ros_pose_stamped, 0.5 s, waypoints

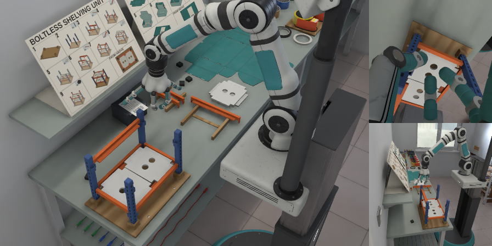R 538 65 278, 3 2 -100, -87 49 -2, 24, tips 0 -20 147, 113 -36 129, 12 16 147, -11 16 147, -113 -37 129. Base. Camera -273 1051 1417, 41 -59 -70, -82 -57 1
pose: {position: {x: 0.5378, y: 0.0649, z: 0.2783}, orientation: {x: -0.507, y: 0.862, z: 0.002, w: 0.019}}
gripper: {position: 0.0237}
thumb: {thumb_x: 0.0000, thumb_y: -0.0198, thumb_z: 0.1470}
index: {index_x: 0.1126, index_y: -0.0364, index_z: 0.1294}
middle: {middle_x: 0.0118, middle_y: 0.0164, middle_z: 0.1470}
ring: {ring_x: -0.0115, ring_y: 0.0158, ring_z: 0.1465}
little: {little_x: -0.1128, little_y: -0.0368, little_z: 0.1290}
base: {forward: 0.0000, left: 0.0000, turn_left: 0.000}

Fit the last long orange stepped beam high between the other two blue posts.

pose: {position: {x: 0.5074, y: -0.1089, z: 0.1723}, orientation: {x: -0.268, y: 0.963, z: 0.032, w: 0.016}}
gripper: {position: 0.0241}
thumb: {thumb_x: 0.0000, thumb_y: -0.0197, thumb_z: 0.1470}
index: {index_x: 0.1135, index_y: -0.0364, index_z: 0.1285}
middle: {middle_x: 0.0116, middle_y: 0.0164, middle_z: 0.1471}
ring: {ring_x: -0.0113, ring_y: 0.0158, ring_z: 0.1465}
little: {little_x: -0.1130, little_y: -0.0369, little_z: 0.1287}
base: {forward: 0.0000, left: -0.0002, turn_left: 0.000}
